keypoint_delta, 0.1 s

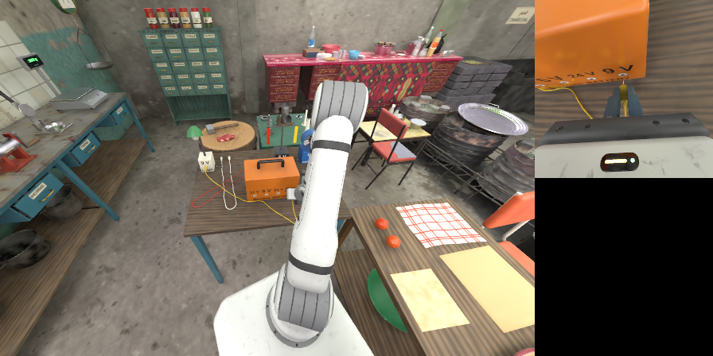R 121 703 576, -20 82 53, 98 16 12, 12. Base. Camera 757, 0 70 71, 100 0 0

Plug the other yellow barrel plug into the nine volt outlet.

R499500508512501502489498499 B500500500
